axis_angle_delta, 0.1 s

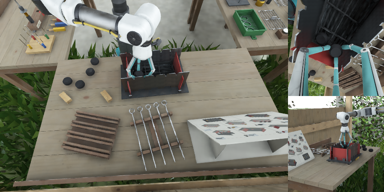R 606 -83 104, -2 -16 -99, 96 -28 2, 44, tips 0 -29 199, 24 14 199, -25 15 199. Base. Camera 1012 -189 697, -43 13 -89, 36 93 -4

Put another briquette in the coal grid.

position: 0.0 0.1 -2.7; rotation: 0.22 -0.61 0.76 0.3; gripper: 2.9; thumb: 0.0 1.2 -0.3; index: -1.8 -1.1 -0.6; middle: 1.7 -1.0 -0.5
base: 0.0 0.0 0.0
